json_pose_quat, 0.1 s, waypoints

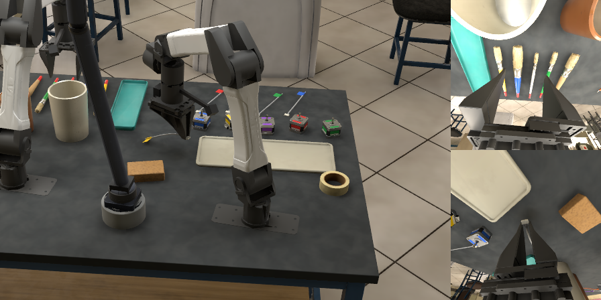R 269 -80 68, 1 3 -100, -94 35 0, 13. L 397 295 121, -2 -2 -100, -2 100 -2, 75. Camera -1174 -436 1050, 81 14 -57, 19 -98 3
{"right": {"position": [0.269, -0.080, 0.068], "rotation": [0.011, -0.569, 0.822, 0.008], "gripper": 0.013}, "left": {"position": [0.397, 0.295, 0.121], "rotation": [0.009, 0.010, -1.000, 0.010], "gripper": 0.075}}

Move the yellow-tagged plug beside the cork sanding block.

{"right": {"position": [0.269, -0.031, 0.036], "rotation": [0.011, -0.605, 0.796, 0.007], "gripper": 0.009}}
